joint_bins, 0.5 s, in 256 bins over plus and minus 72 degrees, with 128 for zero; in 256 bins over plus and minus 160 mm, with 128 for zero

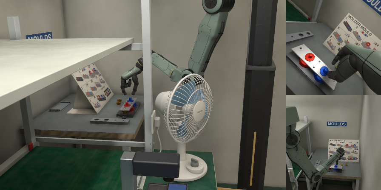R joints 28 15 97 30 -86 -44, 609 -151 899, 2 4 -100, 93 37 4, 16, tips 19 31 148, 20 79 150, 8 53 78, -14 50 71. Torso joints 697. Base. Camera -59 1437 1371, 33 -90 -27, -94 -33 -3

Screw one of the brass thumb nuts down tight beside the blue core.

132 150 88 130 142 114 56 128 126 128 128 130 128 128 127 134 128 127 132 128 128 128 128
